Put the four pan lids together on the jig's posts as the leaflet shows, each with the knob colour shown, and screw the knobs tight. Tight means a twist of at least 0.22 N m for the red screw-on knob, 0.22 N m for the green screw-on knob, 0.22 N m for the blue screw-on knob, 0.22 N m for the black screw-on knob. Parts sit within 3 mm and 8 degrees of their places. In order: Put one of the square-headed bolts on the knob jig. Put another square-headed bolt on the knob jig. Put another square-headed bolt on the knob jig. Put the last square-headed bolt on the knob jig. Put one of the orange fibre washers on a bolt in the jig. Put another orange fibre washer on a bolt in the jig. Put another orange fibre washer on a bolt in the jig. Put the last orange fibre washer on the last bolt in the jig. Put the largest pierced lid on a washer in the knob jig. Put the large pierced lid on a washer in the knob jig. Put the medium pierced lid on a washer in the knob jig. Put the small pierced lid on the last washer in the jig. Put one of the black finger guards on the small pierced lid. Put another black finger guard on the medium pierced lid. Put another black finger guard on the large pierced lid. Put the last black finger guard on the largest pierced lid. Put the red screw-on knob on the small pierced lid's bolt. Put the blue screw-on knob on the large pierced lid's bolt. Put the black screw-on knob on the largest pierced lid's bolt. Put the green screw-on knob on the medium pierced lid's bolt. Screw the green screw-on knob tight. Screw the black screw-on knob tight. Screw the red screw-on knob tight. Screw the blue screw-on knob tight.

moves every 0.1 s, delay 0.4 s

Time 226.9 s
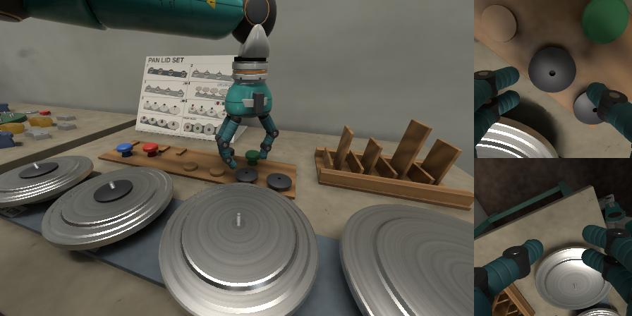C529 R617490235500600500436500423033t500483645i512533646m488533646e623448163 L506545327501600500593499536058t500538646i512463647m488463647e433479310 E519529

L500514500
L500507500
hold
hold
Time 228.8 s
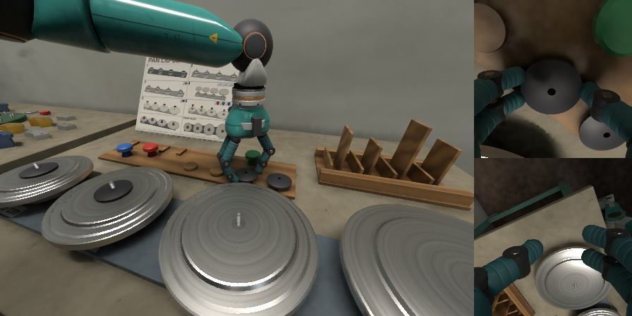C529 R617490235500600500436500423033t500483645i512533646m488533646e623448163 L506555327501600500593499536046t500531645i512469646m488468647e434484309 E519529

L500493500
L500484499
L500472494500501500500
L499464486500502501500
L498465473500504501500
L497471462500506500500
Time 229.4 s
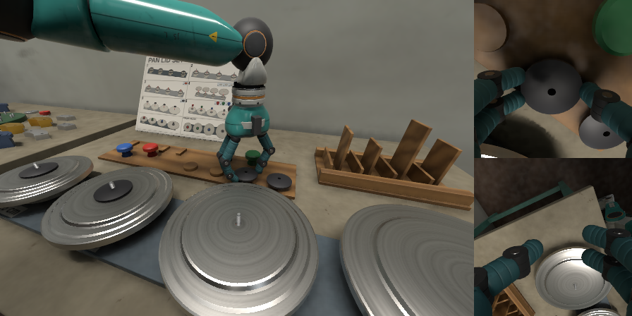C529 R617490235500600500436500423033t500483645i512533646m488533646e623448163 L506554327500600500593500536046t500531645i512469646m488468646e434483310 E519529

L496482453499507500500
L496493450499508500500
L496499449499508500500
L496501448499508500500
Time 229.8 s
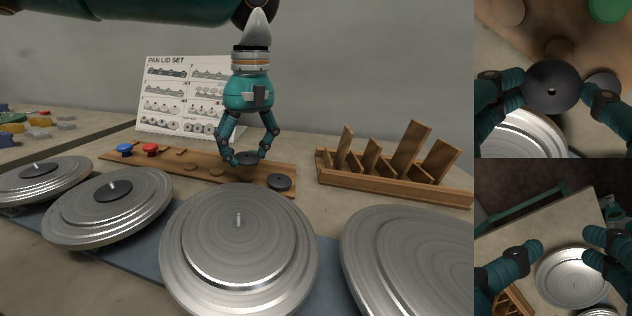C529 R617490235500600500436500423033t500483645i512533646m488533646e623448163 L505540321500600501595500533046t500531645i512469646m488468646e431476310 E519529

L496503451499507501500
L497505455500507501500e511503500
L498506467500505500500e510503500
L499505479499503500500
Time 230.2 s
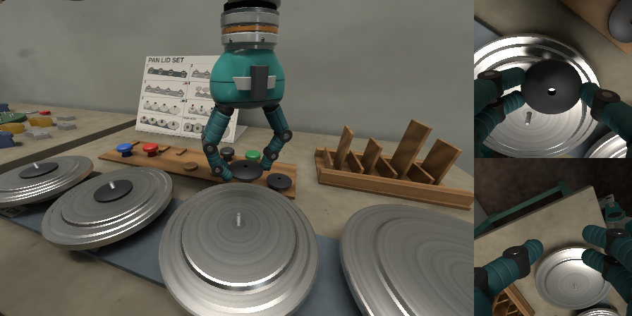C529 R617490235500600500436500423033t500483645i512533646m488533646e623448163 L503535299501600500598499521046t500531645i512469646m488468646e429475310 E519529

L498505490
hold
L500500500
hold
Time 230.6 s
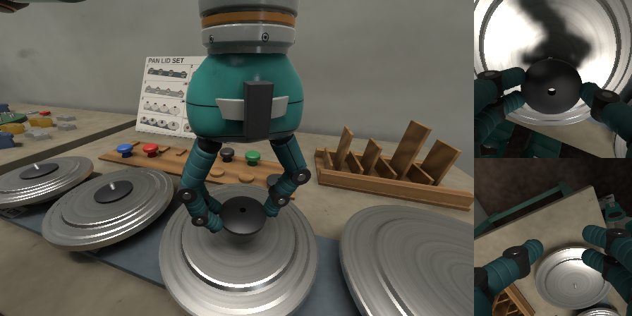C529 R617490235500600500436500423033t500483645i512533646m488533646e623448163 L502537280501600501599499512046t500531645i512469646m488468646e433477310 E519529

hold
L500500503
L500501505
L499502506
L499502506
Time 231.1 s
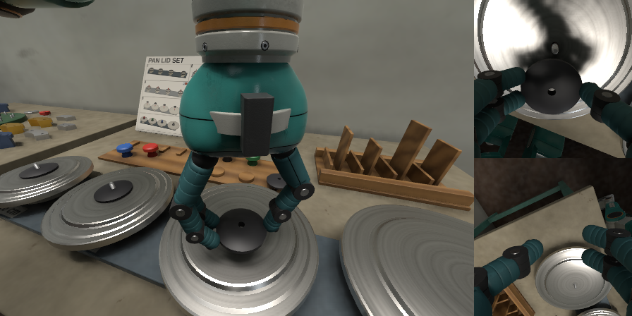C529 R617490235500600500436500423033t500483645i512533646m488533646e623448163 L501538278500600500599500511046t500531645i512469646m488468646e434478310 E519529

L500501505
L500501505
L499501506
L499501506
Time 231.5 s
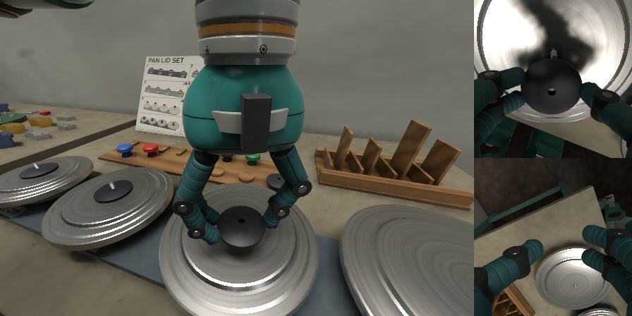C529 R617490235500600500436500423033t500483645i512533646m488533646e623448163 L501538279500600500599500511046t500531645i512469646m488468646e433478310 E519529

L500501505
L500502505
L499502505
L499501505
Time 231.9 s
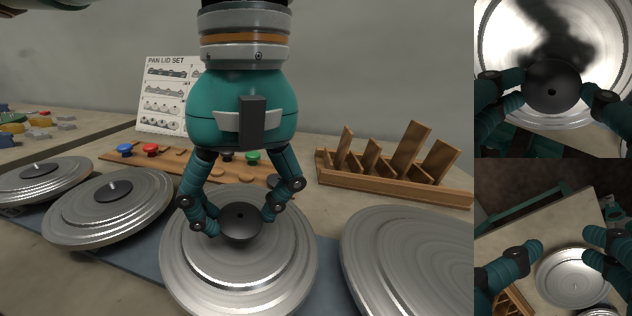C529 R617490235500600500436500423033t500483645i512533646m488533646e623448163 L501539282500600500599500511046t500531645i512469646m488468646e431478310 E519529

L500502504
L500504502
L500506500
L500506500
